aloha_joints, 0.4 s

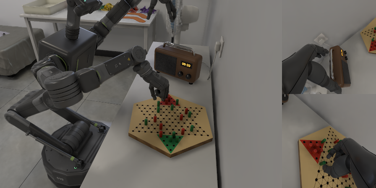R joints 128 41 -98 109 73 -74 66, 582 -133 66, 0 0 -100, 100 8 0, 9, tips 15 29 124, 16 64 125, 7 43 74, -10 40 66, -21 39 59. L joints 154 33 -85 87 98 -100 55, 512 138 330, 0 0 -100, -100 0 0, 96, tips 15 12 123, 21 -106 124, 4 -106 125, -13 -107 122, -28 -104 102. Torso joints 106. Base. Camera 734 -895 625, -24 78 -57, 96 29 0
[2.682, 0.578, -1.492, 1.520, 1.704, -1.747, 0.961, 1.00, 0.015, 0.012, 0.123, 0.021, -0.106, 0.124, 0.004, -0.106, 0.125, -0.013, -0.107, 0.122, -0.028, -0.104, 0.102, 2.233, 0.724, -1.705, 1.895, 1.274, -1.294, 1.151, 0.09, 0.015, 0.029, 0.124, 0.016, 0.064, 0.125, 0.007, 0.043, 0.074, -0.010, 0.040, 0.066, -0.021, 0.039, 0.059, 0.106, 0.000, 0.000, 0.000]

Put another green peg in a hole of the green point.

[2.683, 0.578, -1.492, 1.520, 1.704, -1.747, 0.961, 1.00, 0.015, 0.012, 0.123, 0.021, -0.106, 0.124, 0.004, -0.106, 0.125, -0.013, -0.107, 0.122, -0.028, -0.104, 0.102, 2.197, 0.731, -1.719, 1.914, 1.229, -1.274, 1.176, 0.03, 0.015, 0.034, 0.124, 0.016, 0.060, 0.125, 0.006, 0.044, 0.073, -0.010, 0.040, 0.066, -0.021, 0.039, 0.058, 0.106, 0.000, 0.000, 0.000]
